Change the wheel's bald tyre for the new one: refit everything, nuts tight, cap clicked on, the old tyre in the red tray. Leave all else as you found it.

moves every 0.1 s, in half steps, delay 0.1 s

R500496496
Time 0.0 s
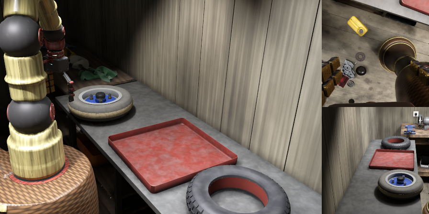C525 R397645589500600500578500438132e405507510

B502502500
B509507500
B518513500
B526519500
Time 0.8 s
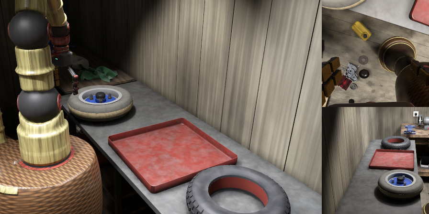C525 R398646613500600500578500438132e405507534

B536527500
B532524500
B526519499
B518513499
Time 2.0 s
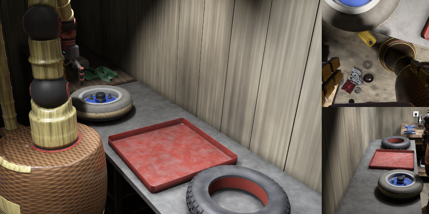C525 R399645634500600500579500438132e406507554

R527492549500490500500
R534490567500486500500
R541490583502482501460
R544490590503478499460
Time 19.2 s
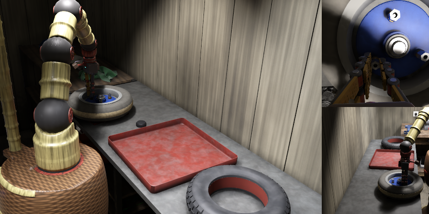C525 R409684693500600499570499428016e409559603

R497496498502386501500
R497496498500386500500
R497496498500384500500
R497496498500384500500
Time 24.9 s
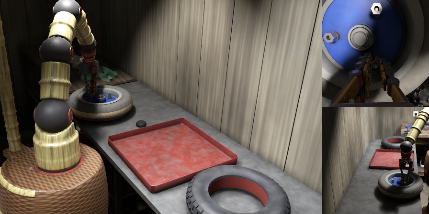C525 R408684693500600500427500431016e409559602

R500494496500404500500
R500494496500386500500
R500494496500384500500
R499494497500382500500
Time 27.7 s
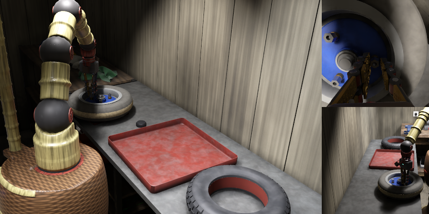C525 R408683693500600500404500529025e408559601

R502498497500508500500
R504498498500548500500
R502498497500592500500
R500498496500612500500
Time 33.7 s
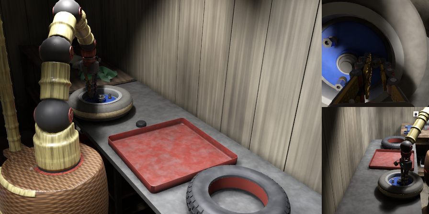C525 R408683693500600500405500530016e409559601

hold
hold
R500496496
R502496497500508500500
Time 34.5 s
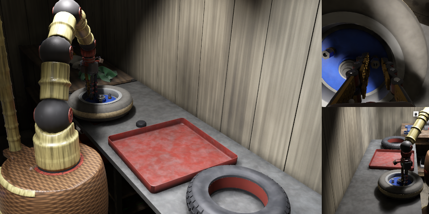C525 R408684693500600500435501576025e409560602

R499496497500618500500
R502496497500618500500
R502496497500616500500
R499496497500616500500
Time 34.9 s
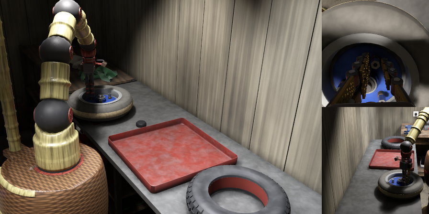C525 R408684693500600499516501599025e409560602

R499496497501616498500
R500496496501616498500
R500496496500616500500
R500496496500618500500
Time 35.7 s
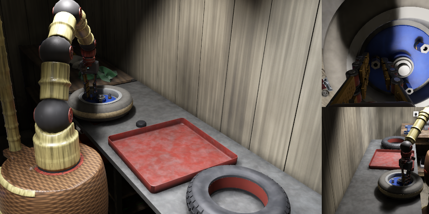C525 R408684693500600500594500467025e409560601

R500496496500616500500
R499496497500616500500
R499496497500618500500
R502496497500618500500
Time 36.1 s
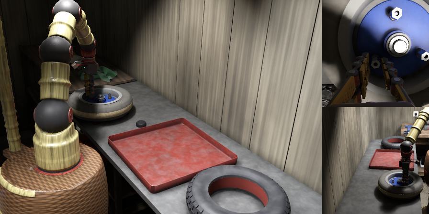C525 R408684693500600500535500406025e409560601

R502496497500616500500
R500496496500616500500
R499496497500616500500
R499496497500608500475
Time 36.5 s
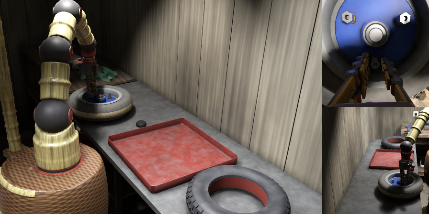C525 R408684693500600499451499413025e409560602

R499496497501568498500
R499496497501526498500
hold
R502496497
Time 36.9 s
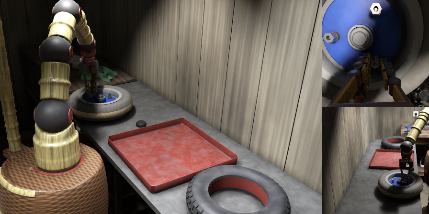C525 R408684693501600500427500432017e408560602

hold
hold
Re501496514
hold
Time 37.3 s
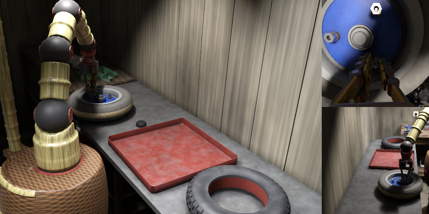C525 R408684693501600500427500432016e408559602

hold
hold
hold
R500496496500452500500
R500496496500402500500
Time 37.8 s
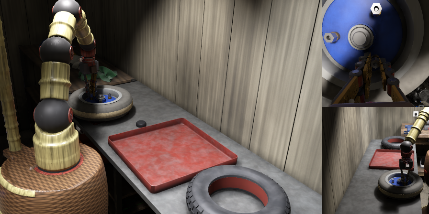C525 R408684693501600500437500422016e409559602

R500496496500384500500
R500496496499384502500
R502496497499384502500
R502496497500384500500
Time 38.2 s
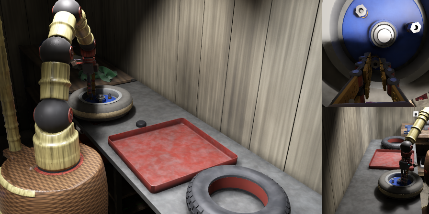C525 R408684693500600500518500402016e409559602

R501496498500384500500
R501496498500382500500
R501496498500382500500
R501496498500384500500
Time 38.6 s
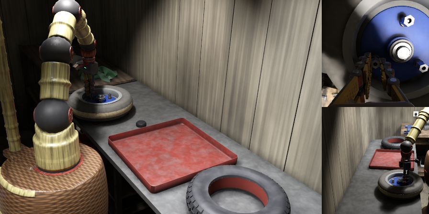C525 R408683693500600500587500451016e409559602

R501496498500384500500
R500496500500384500500
R498496499500382500500
R498496499500382500500
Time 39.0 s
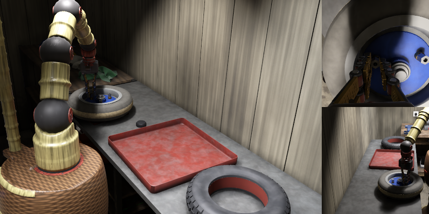C525 R408683693500600500594500535016e409559602

R498496499500384500500
R498496499500384500500
R498496499500382500500
R498496499500382500500
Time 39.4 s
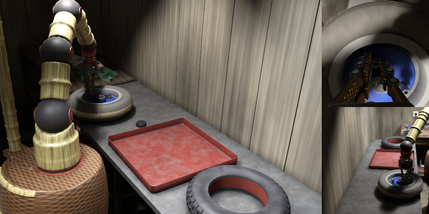C525 R408683693500600500533500594016e409559602

R498496496500384500500
R498496496500384500500
R498496496500384500500
R498496496500382500500
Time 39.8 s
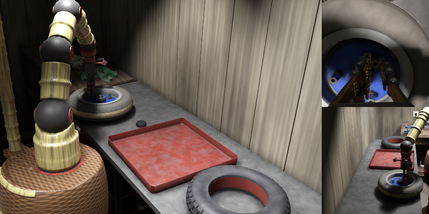C525 R408683693501600500449500586016e409559602

R498496496500382500500
R498496496499392502510
R498496496500432500509
R499496495500474500500
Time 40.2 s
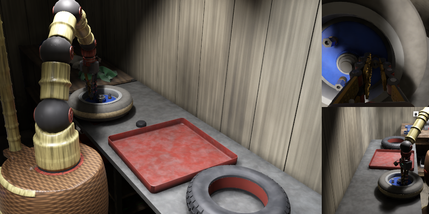C525 R408683693500600500405500531017e409559602

hold
hold
hold
R501496498500510500500
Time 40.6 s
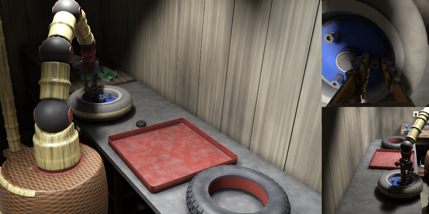C525 R408683693500600500404500528026e409559602

R501496498500550500500
R499496497500592500500
R500496496500612500500
R500498496500616500500
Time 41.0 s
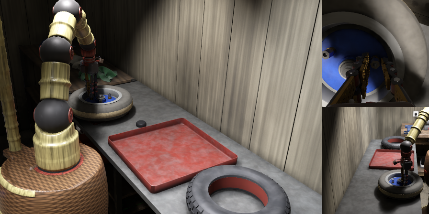C525 R408683693500600499435500576025e409559602

R499498497500616500500
R501496498500616500500
R501496498501616498500
R500496496501618498500
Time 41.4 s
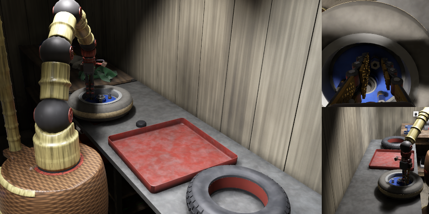C525 R408684693500600500516500599025e409559602

R500496496500618500500
R499496497500616500500
R501496498500616500500
R500496496500616500500
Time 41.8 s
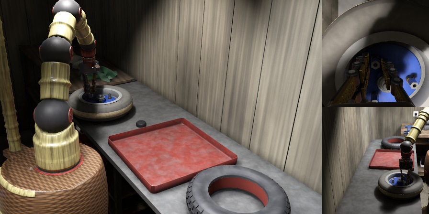C525 R408684693500600500586500551025e409559602

R500496496500616500500
R500496496500618500500
R499496497500618500500
R501496498500616500500
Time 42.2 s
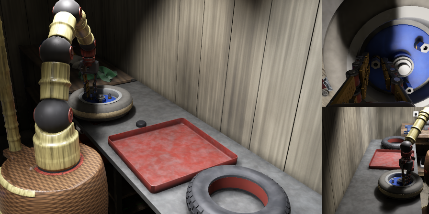C525 R408684693500600499594500467025e409559602

R501496498500616500500
R500496496501616498500
R500496496501616498500
R500496496502616501500
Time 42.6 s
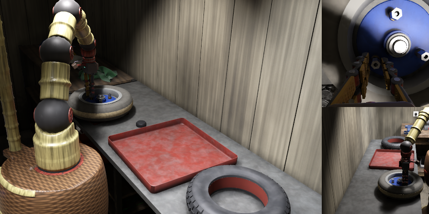C525 R408684693501600499536499407025e408559602

R499496497502618501500
R499496497500618500500
R501494498500616500500
R502496497500608500475
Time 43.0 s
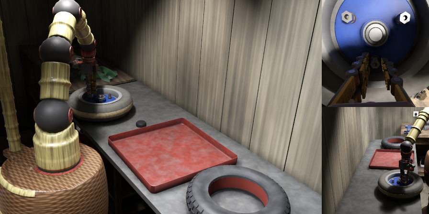C525 R408683693500600500451500413025e409559602

R500496496500568500500
R500496496500524500500
hold
R499496497
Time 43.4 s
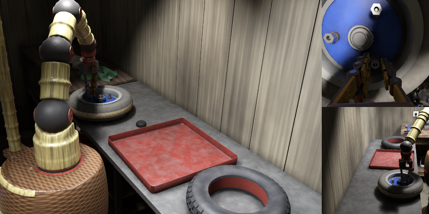C525 R408683693500600499427500432017e409559602

hold
hold
hold
hold
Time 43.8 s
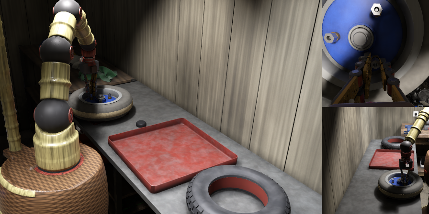C525 R408684693500600499427500431016e409559602

hold
R499496497500454500500
R499496497500406500500
R499496497502388501500
R499496497502386501500
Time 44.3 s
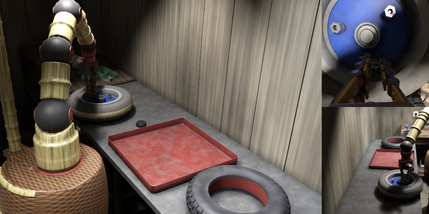C525 R408683693500600500464500407016e409559602

R499496497500386500500
R499496497500386500500
R499496497500386500500
R499496497500386500500
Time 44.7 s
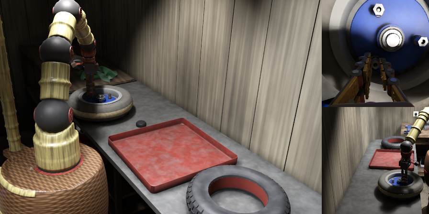C525 R408683693500600500546500411016e408559602

R499496497500386500500
R499496497500386500500
R499496497500386500500
R499496497500386500500
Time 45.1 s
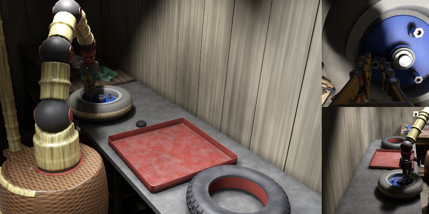C525 R408683693501600500597499477016e408559601

R499496497500386500500
R499496497500388500500
R499496497500388500500
R499496497500386500500
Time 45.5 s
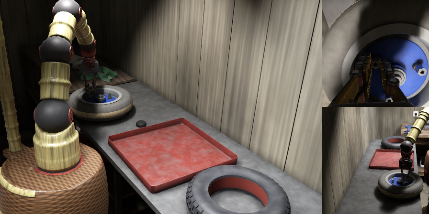C525 R408683693500600500582500557016e409559601

R499496497500386500500
R499496497500386500500
R499496497500386500500
R499496497500386500500
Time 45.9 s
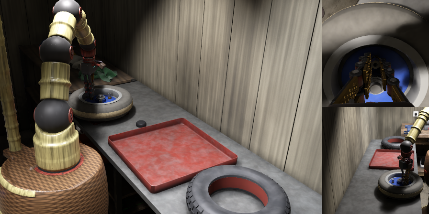C525 R408683693500600500511500599016e409559601

R499496497500386500500
R499494497500386500500
R499492497500386500500
R499490497500394500500
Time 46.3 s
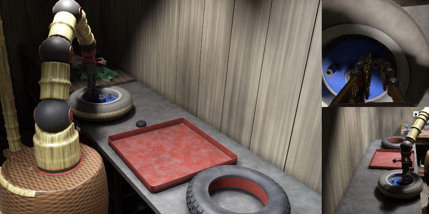C525 R408683693500600500432500574016e409559601

R499490497500434500500
R499494497500476500500
hold
hold
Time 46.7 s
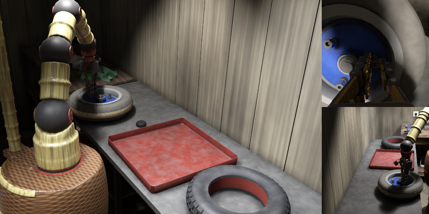C525 R408683693500600500409501541016e408559601

R499480497
R500464496
R505452484502504501500
R513456468500510500500
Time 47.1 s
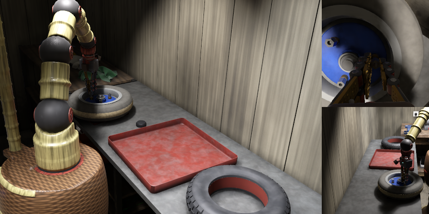C525 R408678693500600500409500541016e409556598

R523470446500528500500
R534488425498548499500
R538498411498568499500
R540498403500580500500
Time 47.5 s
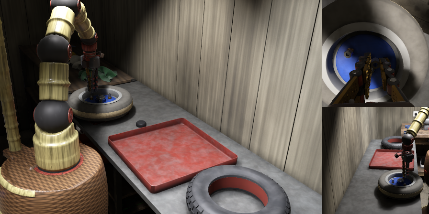C525 R414674680500600500423500564016e411548587

R541496401500588500500
R540496403497594501500
R540496407497596501500
R539498409498596499500
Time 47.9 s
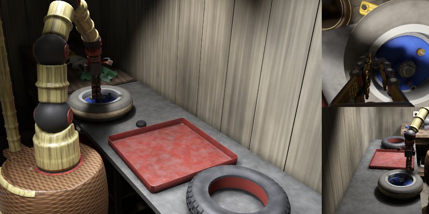C525 R422674659500600501480499598016e414540572

R538496411498598499500
R538498411498596499500
R534498418497588501500
R530504427497580501500
